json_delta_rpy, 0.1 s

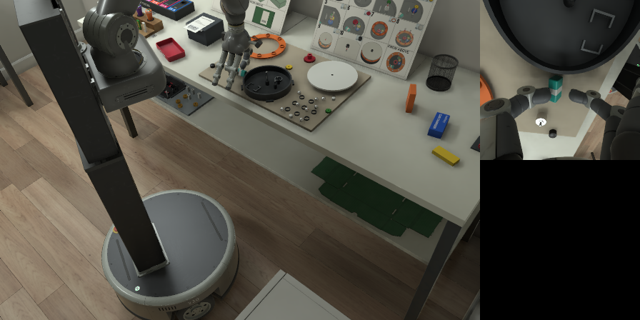R 491 159 876, -4 -2 -100, -84 -54 5, 28, tips 0 -26 157, 30 125 157, 0 25 160, -30 125 157. Base. Camera -29 -1152 1847, 24 65 -72, 90 -43 -9

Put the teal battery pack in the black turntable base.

{"arm": {"position": {"x": 1.5, "y": 1.3, "z": -1.3}, "grip": 0.19}}
